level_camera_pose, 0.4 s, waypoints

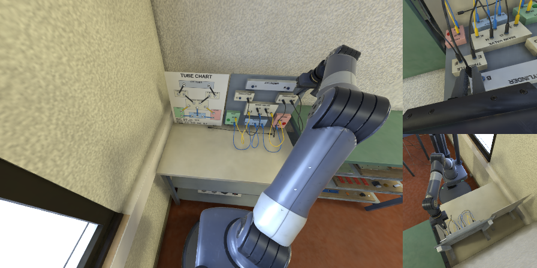R 488 369 606, 5 86 50, -100 1 9, 11. Camera 1486, 0 75 66, 100 0 0
R622592402505586550400501509011

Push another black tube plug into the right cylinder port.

R618594408505586550400500509000
